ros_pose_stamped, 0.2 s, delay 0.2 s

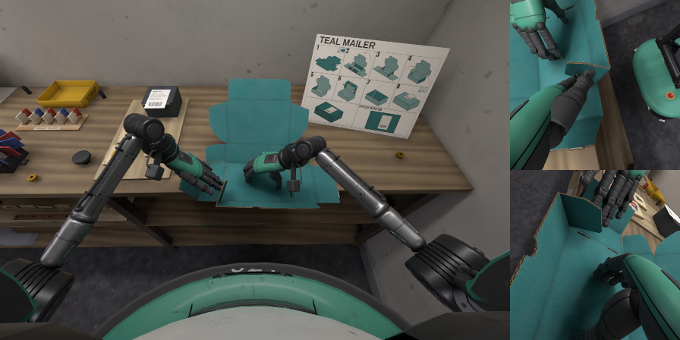R 413 -34 877, 1 2 -100, 31 95 2, 84, tips 16 -3 124, 21 96 125, 5 95 125, -12 97 122, -28 97 106. L 358 192 928, -20 36 -91, -24 88 40, 29, tips 55 -104 74, 26 -143 98, 4 -154 102, -18 -143 100, -40 -123 85. Base. Head -1 55. Camera 76 -1 1438, 57 -1 -82, -2 -100 0
right_pose: {position: {x: 0.4129, y: -0.0342, z: 0.8765}, orientation: {x: 0.155, y: 0.988, z: 0.009, w: 0.004}}
right_gripper: {position: 0.0837}
right_thumb: {thumb_x: 0.0157, thumb_y: -0.0034, thumb_z: 0.1238}
right_index: {index_x: 0.0210, index_y: 0.0960, index_z: 0.1254}
right_middle: {middle_x: 0.0046, middle_y: 0.0947, middle_z: 0.1253}
right_ring: {ring_x: -0.0125, ring_y: 0.0969, ring_z: 0.1216}
right_little: {little_x: -0.0277, little_y: 0.0967, little_z: 0.1063}
left_pose: {position: {x: 0.3579, y: 0.1919, z: 0.9281}, orientation: {x: 0.141, y: -0.967, z: -0.197, w: 0.077}}
left_gripper: {position: 0.0295}
left_thumb: {thumb_x: 0.0551, thumb_y: -0.1039, thumb_z: 0.0743}
left_index: {index_x: 0.0262, index_y: -0.1426, index_z: 0.0984}
left_middle: {middle_x: 0.0038, middle_y: -0.1542, middle_z: 0.1016}
left_ring: {ring_x: -0.0177, ring_y: -0.1435, ring_z: 0.0996}
left_little: {little_x: -0.0397, little_y: -0.1231, little_z: 0.0849}
base: {forward: 0.0000, left: 0.0000, turn_left: 0.000}
head: {pan: -0.020, tilt: 0.955}

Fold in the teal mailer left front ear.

right_pose: {position: {x: 0.4119, y: -0.0360, z: 0.8675}, orientation: {x: 0.154, y: 0.988, z: 0.002, w: -0.001}}
right_gripper: {position: 0.0829}
right_thumb: {thumb_x: 0.0137, thumb_y: 0.0006, thumb_z: 0.1248}
right_index: {index_x: 0.0210, index_y: 0.0965, index_z: 0.1254}
right_middle: {middle_x: 0.0035, middle_y: 0.0997, middle_z: 0.1263}
left_pose: {position: {x: 0.3741, y: 0.1679, z: 0.9286}, orientation: {x: 0.042, y: -0.968, z: -0.229, w: 0.090}}
left_gripper: {position: 0.0288}
left_thumb: {thumb_x: 0.0553, thumb_y: -0.1038, thumb_z: 0.0744}
left_index: {index_x: 0.0272, index_y: -0.1445, index_z: 0.0955}
left_middle: {middle_x: 0.0039, middle_y: -0.1532, middle_z: 0.1015}
left_ring: {ring_x: -0.0178, ring_y: -0.1452, ring_z: 0.0968}
left_little: {little_x: -0.0398, little_y: -0.1232, little_z: 0.0848}
base: {forward: 0.0000, left: 0.0001, turn_left: 0.000}
